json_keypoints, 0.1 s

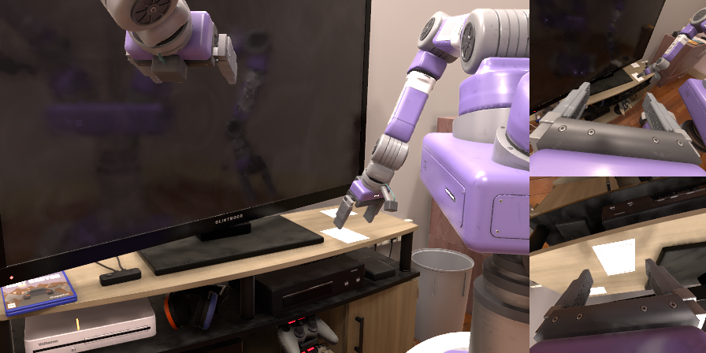R 258 -498 526, 33 -37 -87, 75 66 0, 94. L 500 98 909, 3 -93 -37, -100 -2 -1, 94. Camera 298 763 911, 15 -97 -21, -99 -15 0
{"right": {"points": [217.9, -453.5, 630.2, 214.8, -535.9, 526.1, 300.6, -460.9, 526.5]}, "left": {"points": [496.8, 209.2, 953.1, 442.9, 96.4, 908.1, 556.8, 99.1, 909.2]}}

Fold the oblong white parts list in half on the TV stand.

{"right": {"points": [224.1, -461.1, 612.2, 221.0, -543.6, 508.2, 306.7, -468.5, 508.5]}, "left": {"points": [496.9, 209.1, 953.1, 442.9, 96.3, 908.0, 556.9, 99.0, 909.1]}}
